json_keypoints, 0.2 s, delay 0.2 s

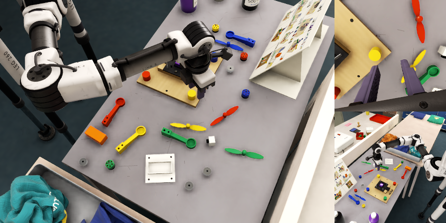R 722 23 107, 0 0 -100, 86 -51 0, 36. Base. Camera 939 -442 896, -29 40 -87, 87 48 -7
{"arm": {"points": [722.0, 22.4, 227.0, 697.5, 36.8, 107.0, 745.9, 8.3, 106.9]}, "base": [0.0, 0.0, 0.000]}

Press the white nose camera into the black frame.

{"arm": {"points": [792.2, -45.3, 200.4, 774.4, -23.5, 80.4, 809.7, -67.1, 80.4]}, "base": [0.1, 0.1, 0.000]}
